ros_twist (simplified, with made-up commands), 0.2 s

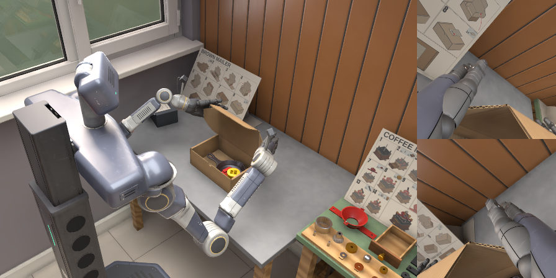R 609 -101 201, 15 97 -20, 91 -21 -35, 29, tips 55 104 74, 27 143 96, 4 153 102, -18 145 97, -40 121 87. L 606 106 200, 14 -97 -20, -91 -21 36, 29, tips 56 -104 74, 27 -143 97, 4 -153 102, -17 -142 101, -40 -123 85. Base. Camera -355 -941 1175, 52 60 -61, 76 -65 1

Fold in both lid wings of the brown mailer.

right_twist: {linear: {x: -0.040, y: 0.085, z: 0.000}, angular: {x: -0.01, y: 0.03, z: -0.69}}
right_gripper: {position: 0.029}
right_thumb: {thumb_x: 0.000, thumb_y: 0.000, thumb_z: 0.000}
right_index: {index_x: 0.000, index_y: 0.000, index_z: 0.000}
right_middle: {middle_x: 0.000, middle_y: 0.000, middle_z: 0.000}
right_ring: {ring_x: 0.000, ring_y: 0.000, ring_z: 0.000}
right_little: {little_x: 0.000, little_y: 0.000, little_z: 0.000}
left_twist: {linear: {x: -0.039, y: -0.085, z: 0.002}, angular: {x: 0.02, y: 0.00, z: 0.70}}
left_gripper: {position: 0.029}
left_thumb: {thumb_x: 0.000, thumb_y: 0.000, thumb_z: 0.000}
left_index: {index_x: 0.000, index_y: 0.000, index_z: 0.000}
left_middle: {middle_x: 0.000, middle_y: 0.000, middle_z: 0.000}
left_ring: {ring_x: 0.000, ring_y: 0.000, ring_z: 0.000}
left_little: {little_x: 0.000, little_y: 0.000, little_z: 0.000}
cmd_vel: {linear: {x: 0.000, y: 0.000}, angular: {z: 0.00}}
